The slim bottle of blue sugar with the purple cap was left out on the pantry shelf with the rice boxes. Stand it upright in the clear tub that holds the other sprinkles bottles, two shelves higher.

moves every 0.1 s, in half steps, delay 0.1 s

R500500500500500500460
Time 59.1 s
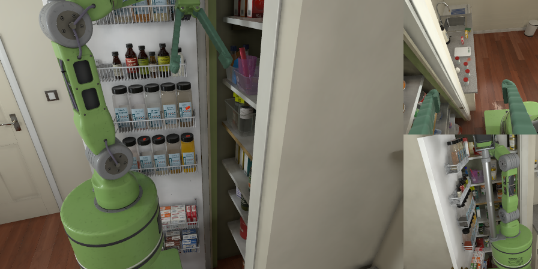C528 R501545437520576438406497466140e414512429

R502510502500498500460
R505526503500496500460
R507546507498494498500
R512564510498492498500
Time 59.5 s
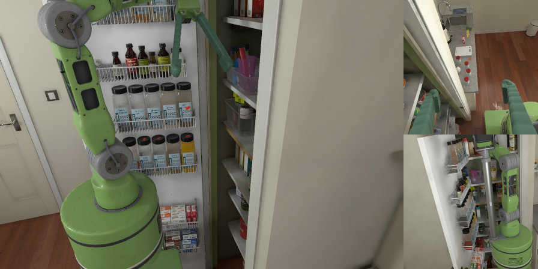C528 R502548437521576439407497465140e413512429

R517580513500490498460
R517592515500488498460
R517598515500486498460
R519600517500484498462
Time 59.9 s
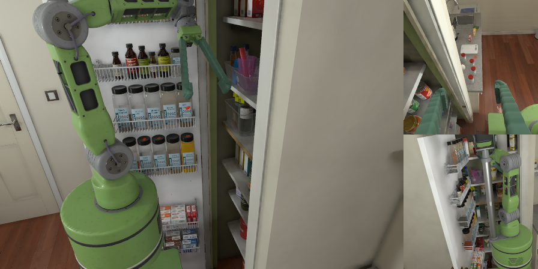C528 R506568440528573438410498457103e412512427

R520602519502484498500
R520602519502486498500
R518600519500486498500
R520598521500484498500
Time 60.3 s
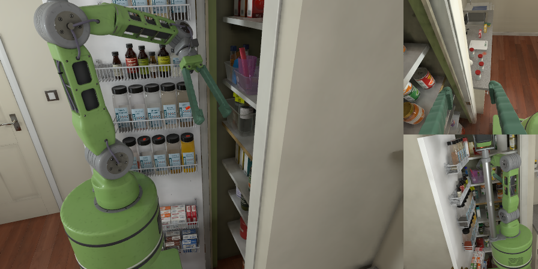C528 R510591444535572440415498448079e413512427

R520600521500484498500
R520598519499484496500
R522598523499484496500
R523598524499484496500
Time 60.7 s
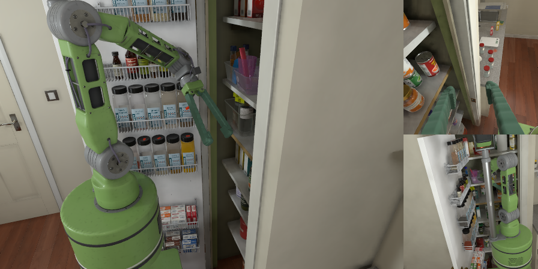C528 R514613449544569442421499438070e418512433

R525598524499482496500
R525598524497482496500
R527596526497480496500
R533596527497478494500
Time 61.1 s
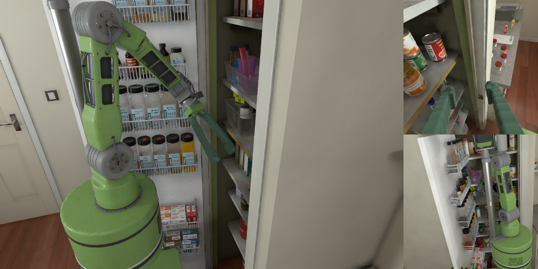C528 R519632453552566445428499430070e429513445

R537592528497478494500
R542590529497476492500
R548588530496472490500
R552582532496470490500
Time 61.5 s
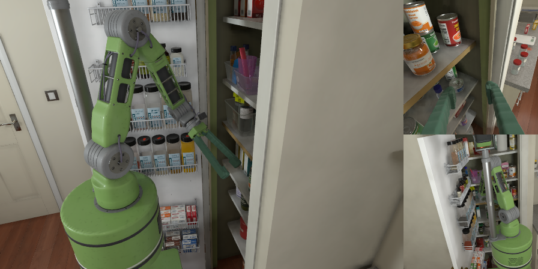C528 R527653459563561452440498420070e444519463

R558576532496468490500
R566568531498464488500
R566556531498464486500
R562544528498468488500
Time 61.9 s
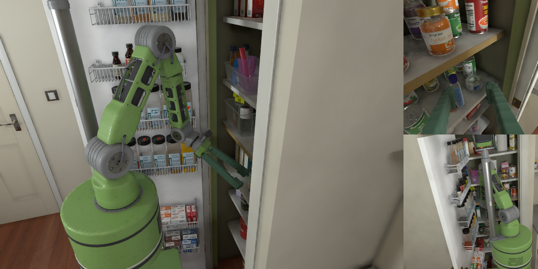C528 R542672467578553468463498407070e462532479

R549532524500474490500
R536520518503480491500
R522510510501486494500
R511502504
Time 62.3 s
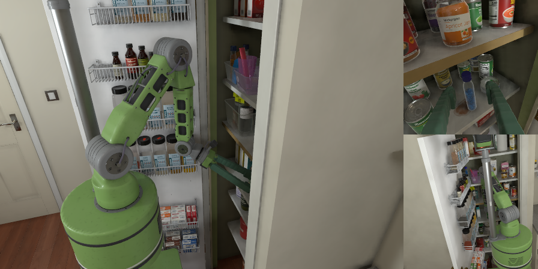C528 R550679471585548480478500403070e475542483

hold
hold
hold
hold
R518504497500500500492
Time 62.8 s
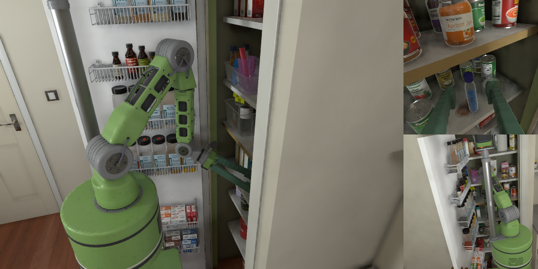C528 R551679472587547483481500402070e477544483

R536508496500500500481
R550512495
R556514496500500500476
R557512492
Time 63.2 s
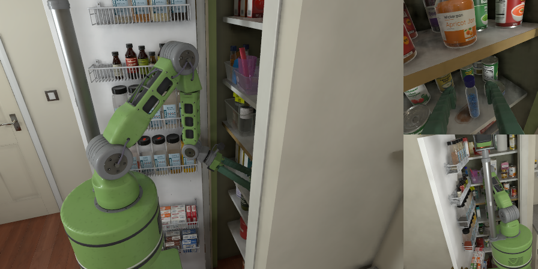C528 R558681471586547483480500402068e481545481

R557510490500498500482
R547506490
R533504494
R516502497
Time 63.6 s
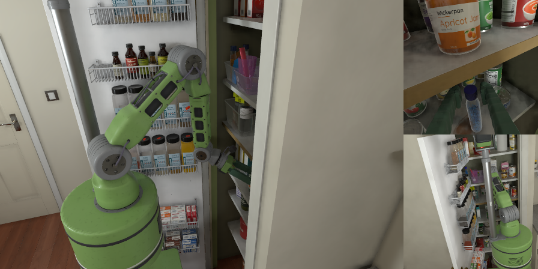C528 R571683469587547483481499402044e487548476

hold
R500500500
R500500500502500500460
R500500500500500500460
R500500500500500500460
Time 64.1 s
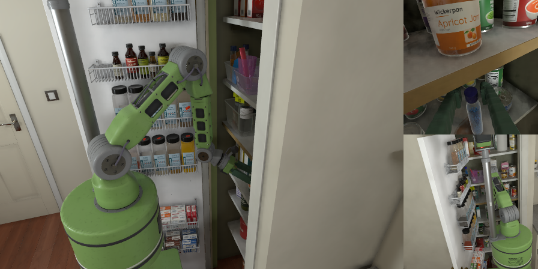C528 R572683469587547483481500402044e488549475

R500500500
hold
R500500500500500500460
R500500500
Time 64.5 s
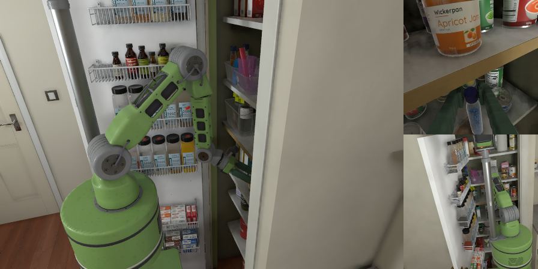C528 R572683469587547483481500402028e488549475

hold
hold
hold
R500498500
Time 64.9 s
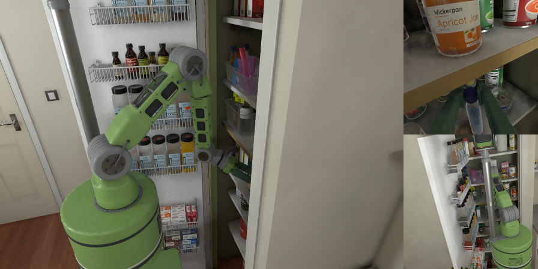C528 R572683469587547483481500402025e488549475

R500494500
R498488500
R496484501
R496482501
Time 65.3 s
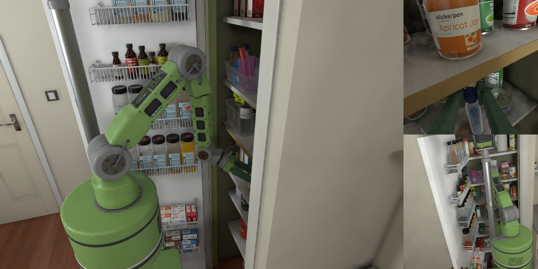C528 R572682469587547483481500402025e487548475

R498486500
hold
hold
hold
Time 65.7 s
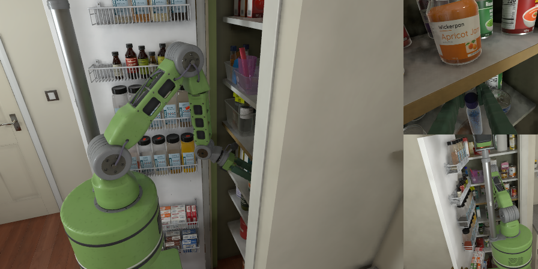C528 R572679469587547483481500402027e485545474

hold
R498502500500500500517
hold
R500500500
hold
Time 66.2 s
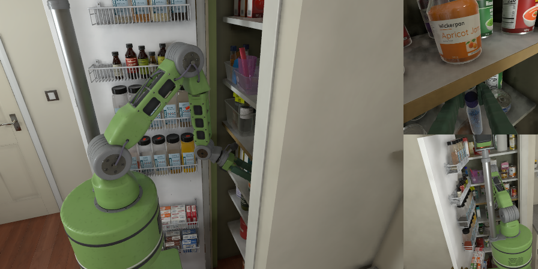C528 R572680469587547483481500402027e486546474

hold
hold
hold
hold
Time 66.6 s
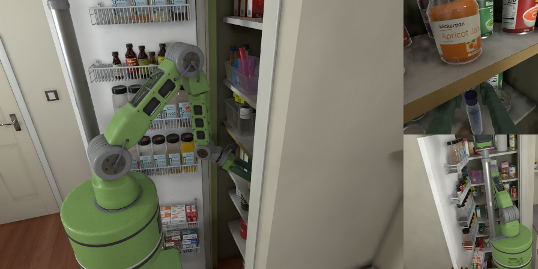C528 R572679469587547483481500402044e485546474

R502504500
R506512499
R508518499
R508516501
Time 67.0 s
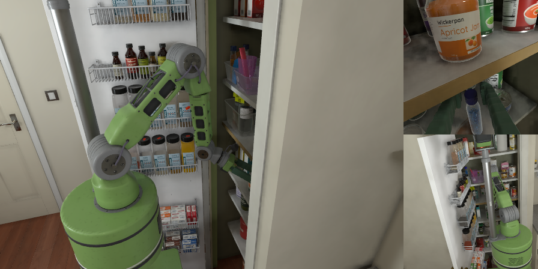C528 R572681469587547483481500402044e486547474

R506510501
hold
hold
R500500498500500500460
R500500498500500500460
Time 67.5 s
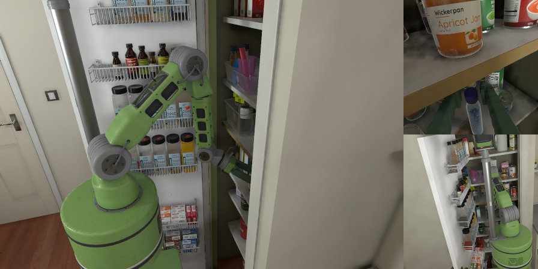C528 R573683469587547483481500402044e488549475

R500500500500500500460
R500500500500500500460
R500500500500500500464
hold
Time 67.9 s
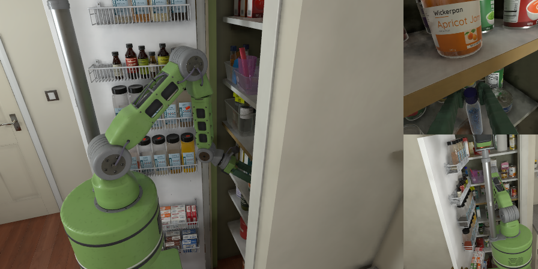C528 R573683469587547483481500402032e489549475

hold
hold
hold
hold
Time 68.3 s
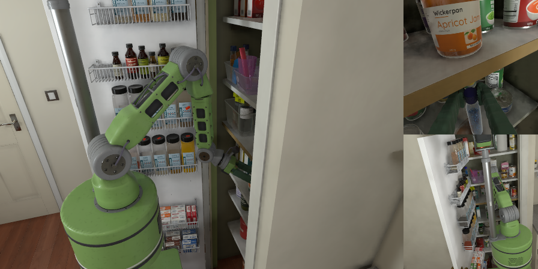C528 R573683469587547483481500402025e489549475

hold
R500494500
R498488500
R496482501
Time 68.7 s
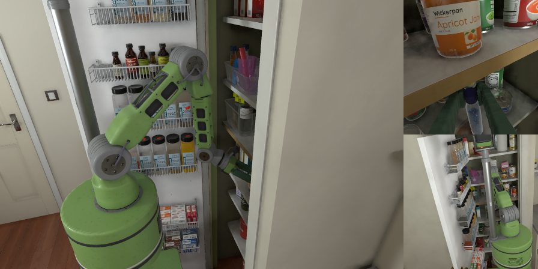C528 R573683469587547483481500402025e488549474

R496482503
R498488502
hold
hold
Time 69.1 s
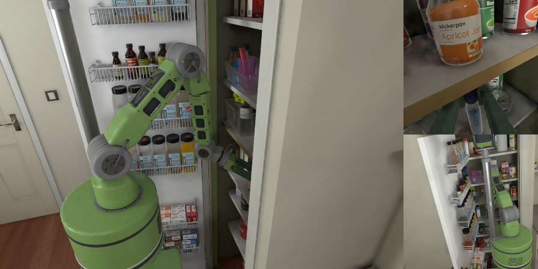C528 R573680469587547483481500402025e486546474

R484496503
R467492506
R453490508
R445488512500502500500
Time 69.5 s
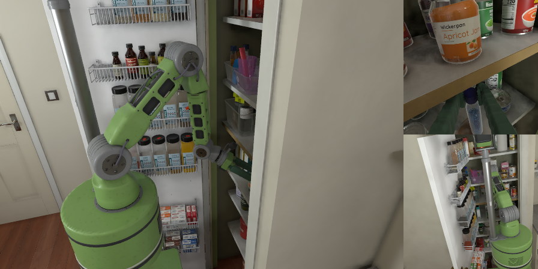C528 R569679470587547483481500402025e484545475

R435490513498504500500
R424490515498506500500
R414482521498510500500
R413468523498512502500
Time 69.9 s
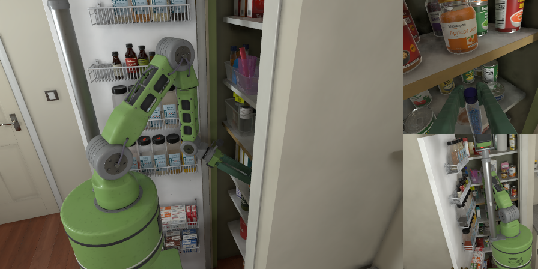C528 R555676472586547481479500402025e476542481

R431444524499510504500
R453424522501508504500
R473414519
R481410520
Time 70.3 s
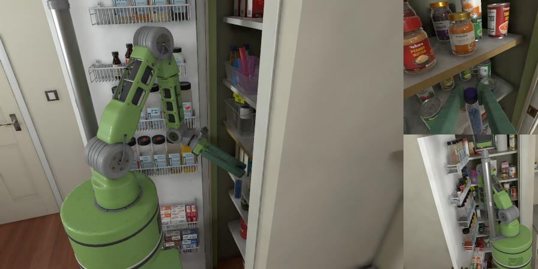C528 R540665477584548475473499404025e457531481

R485408519500498498500
R489408516499496496500
R490410514499496496500
R491410516499494494500
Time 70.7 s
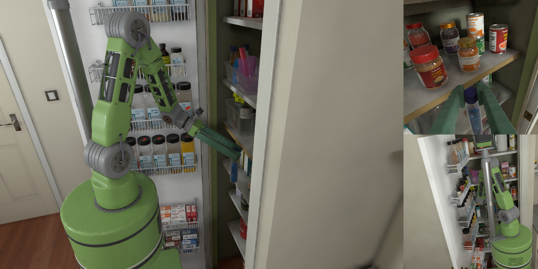C528 R536647481584548476473499404025e441519465

R490408514499492492500
R490406512498490490500
R490404514498490488500
R488400514498490488500
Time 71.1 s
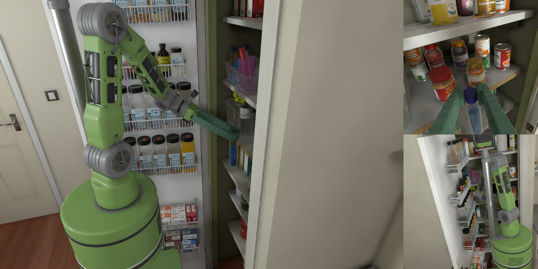C528 R534625484588544481480499402025e429513449

R486396515498488486500
R486394513499486484500
R486394513499484482500
R484394515499484482500
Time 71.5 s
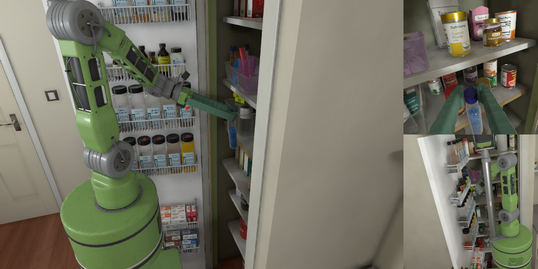C528 R531602488593535489489500401025e418512431

R484394515499484480500
R484394513501484480500
R484394511500482478500
R482394511500482478500
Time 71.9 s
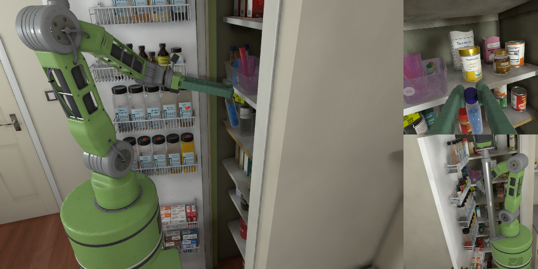C528 R527581490597524500500499400025e409514413

R480394512502480477500
R480396514504480477500
R481400509504482477500
R483406509504482477500
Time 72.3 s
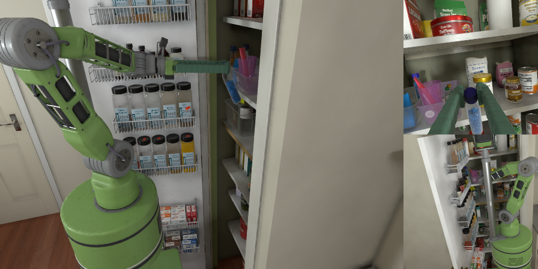C528 R523558493599508514514500401025e402520398

R485422509505484481500
R487442506504488487500
R491462506503492491500
R494476503501496494500
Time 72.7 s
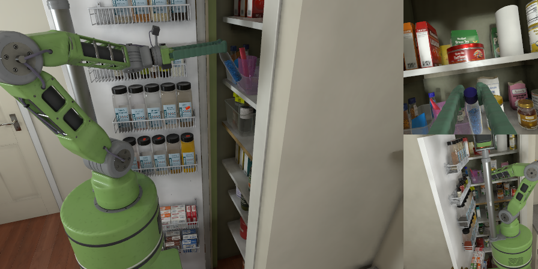C528 R519538495596493526527500404025e396524389

R498490500501498496500
hold
hold
hold
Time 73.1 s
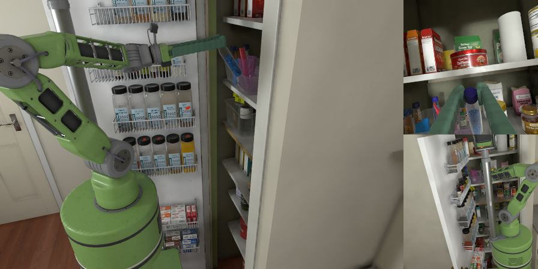C528 R519535495595489529529500404025e395525388

hold
R516498507502498500500
R531498517
R543500525502496500500
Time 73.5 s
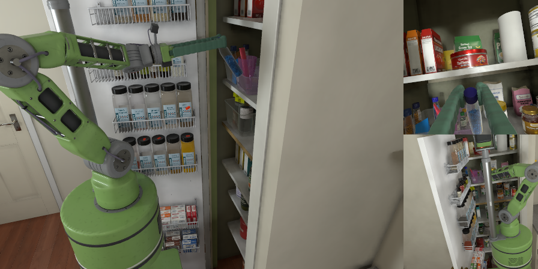C528 R520535496595489529529501404025e394525390

R549500526504496501500
R547500522504496501500
R542500519504496501500
R540502519504496501500
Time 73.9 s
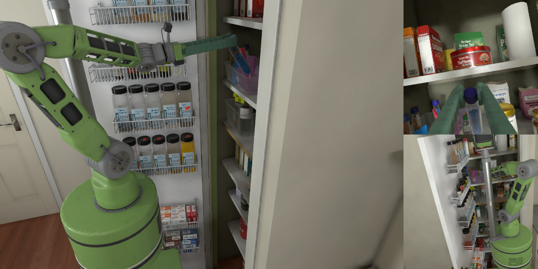C528 R530535501594489531532503405025e394520402

R538500520504496499500
R540502519504496501500
R540502519504496501500
R540502521504496501500
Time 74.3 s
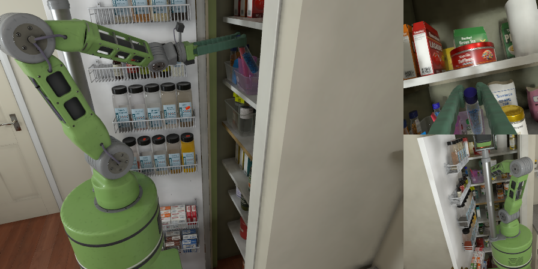C528 R538535505594489533534506406025e397516411

R543502523506496501500
R543502525506494501500
R541504525508494501500
R539504528509494503500
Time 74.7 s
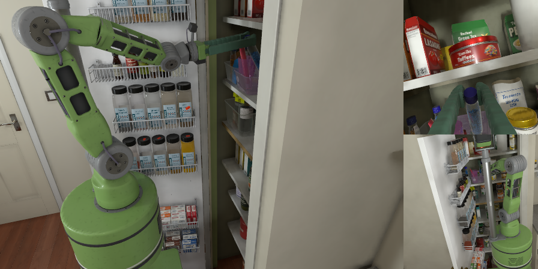C528 R549536511592489537538511408025e403514420

R540504532511494502500
R536504534513494504500
R531502539513492504500
R520502545515490504500
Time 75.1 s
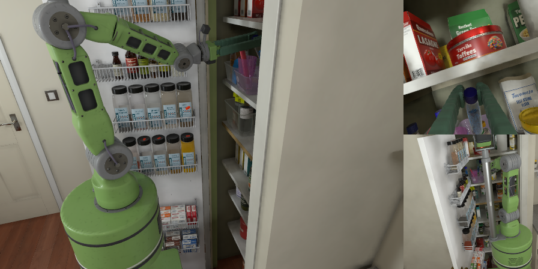C528 R557537518591489540542519411025e412512428

R509502549517490503500
R497498551515490504500
R486496549511490504500
R481496542507490505500
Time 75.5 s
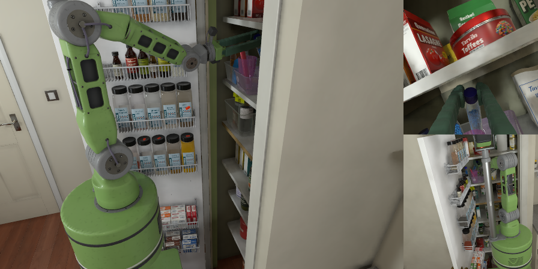C528 R560537528588487545547531417025e419512433

R479496540505492505500
R481500540499494508500
R485504541494496513500
R491506540489498516500
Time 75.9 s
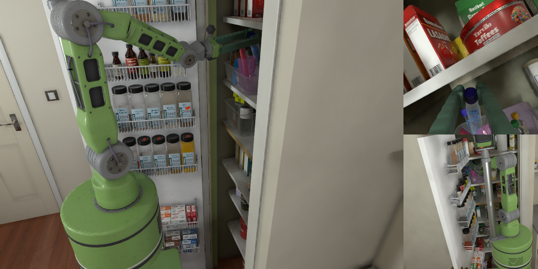C528 R556537537587489549549535421025e419512434

R496510537483498519500
R500512533483496519500
R501510526484496515500
R503508520486496513500
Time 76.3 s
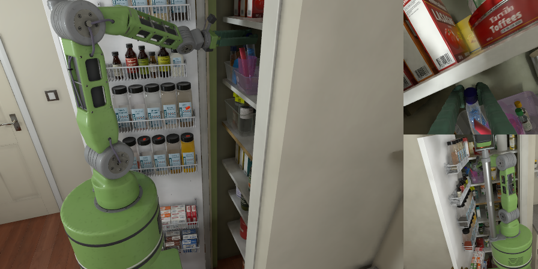C528 R555539546586507550546533417025e420512435

R503508518486496511500
R503508516487494508500
R503506516489494508500
R504504511491494506500
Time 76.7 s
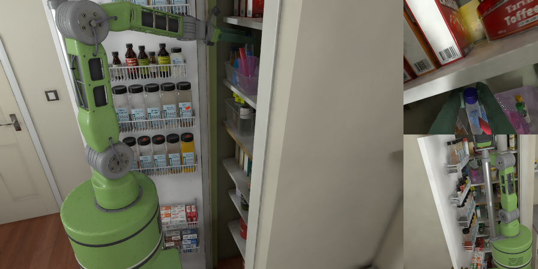C528 R555541550584519551546528416025e422512437

R504506511491494506500
R504508511491494506500
R502508512489494504500
R504508511489494504500
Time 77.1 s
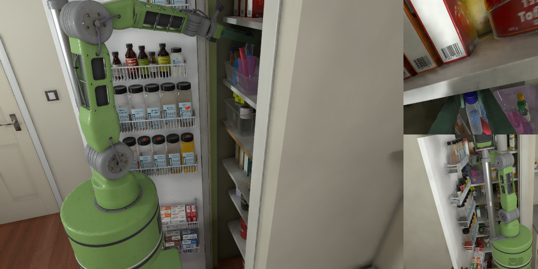C528 R556542552580527553548524416025e424512439

R504510513489492504500
R505514517484488503500
R505518519482486503500
R506526521480486501500
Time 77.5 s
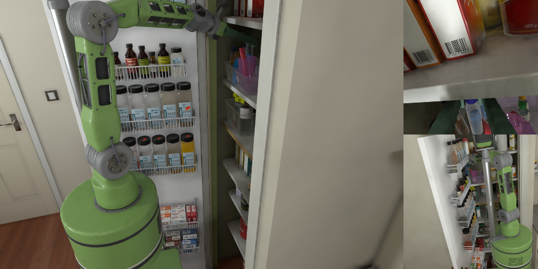C528 R557545556575536555553517417025e427512442

R506532521477484498500
R503534520479486498500
R502530514485488496500
R499522508491494497500
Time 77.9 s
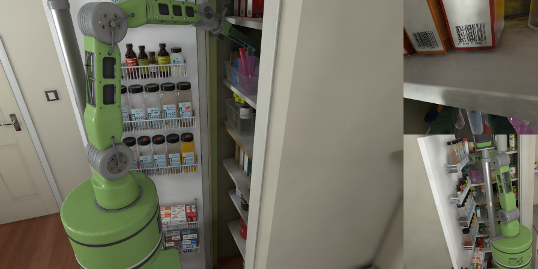C528 R559552560569545556562504421025e432513446

R498514502
hold
hold
hold
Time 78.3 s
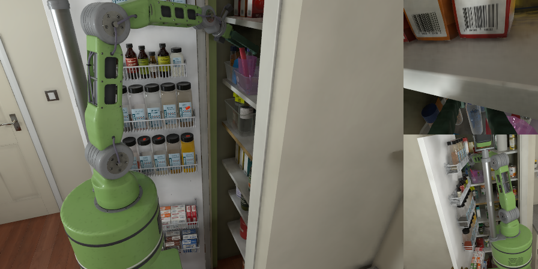C528 R559555562568547556564500423025e433513447

hold
hold
R500500500500500500514
hold
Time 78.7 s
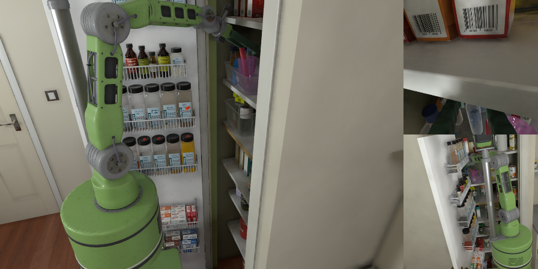C528 R559555562568547556564500423025e433513447

hold
hold
hold
hold
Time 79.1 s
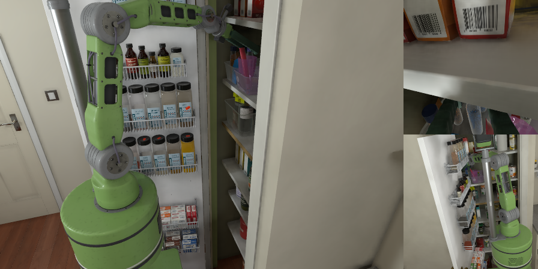C528 R558555562568547556564500423039e433513447

R500498498
R494488491502500498500
R487476484503498495500
R480470479505498495500
R480470477505500495500
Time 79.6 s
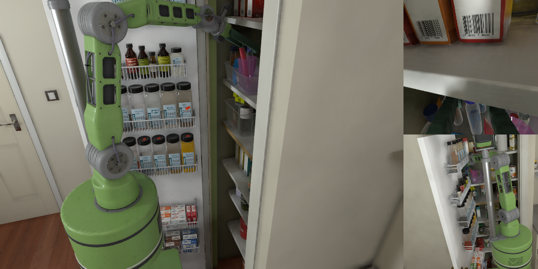C528 R557552560569545557564500423039e431513445

R480472477503500495500
R479472473504500497500
R476472468506502497500
R473476464503504495500
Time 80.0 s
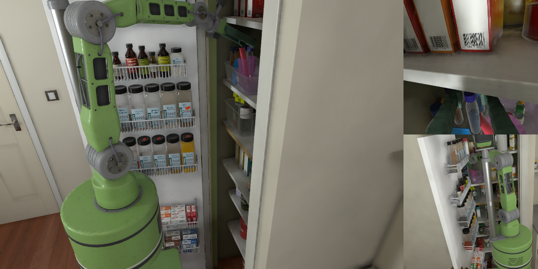C528 R553546555570540559564501424039e425512439

R471480460502504498500
R468486457502504500500
R465492451500506500500
R462494448498508502500
